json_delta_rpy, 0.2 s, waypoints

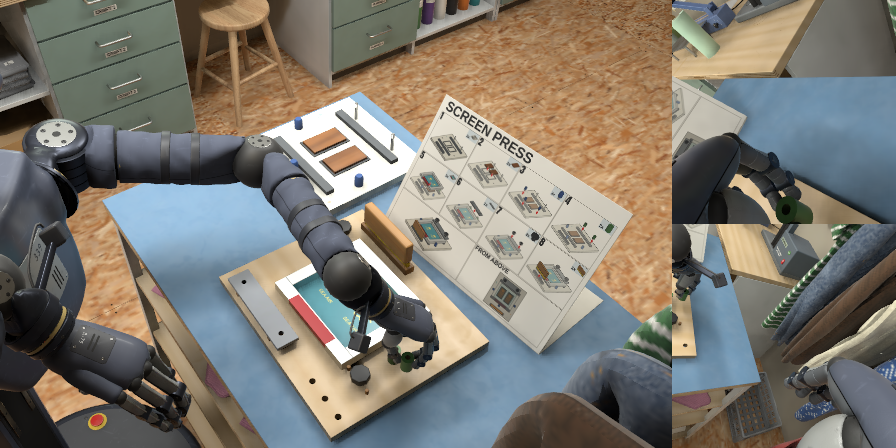R 362 -201 1199, 0 0 -100, 100 0 0, 96, tips 15 -12 123, 21 106 124, 4 106 125, -13 107 122, -28 104 102. L 682 76 925, 0 0 -100, -99 -13 0, 14, tips 14 -32 124, 24 -61 125, 6 -61 124, -10 -41 61, -21 -40 55. Base. Camera 659 -585 1933, -10 68 -72, 99 15 0

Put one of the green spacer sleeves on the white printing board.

{"right": {"position": {"x": -0.3, "y": 0.2, "z": 0.3}, "thumb": {"thumb_x": 0.0, "thumb_y": 0.1, "thumb_z": 0.0}}, "left": {"position": {"x": -8.0, "y": 30.3, "z": 41.1}, "rotation": {"roll": -0.5, "pitch": -0.1, "yaw": 1.1}, "grip": 0.00, "thumb": {"thumb_x": 1.6, "thumb_y": -5.6, "thumb_z": -1.0}, "index": {"index_x": -1.1, "index_y": 4.8, "index_z": -1.0}, "middle": {"middle_x": 0.0, "middle_y": 1.0, "middle_z": 0.0}, "ring": {"ring_x": 0.0, "ring_y": 0.0, "ring_z": -2.1}, "little": {"little_x": 0.0, "little_y": 0.1, "little_z": -1.8}}}
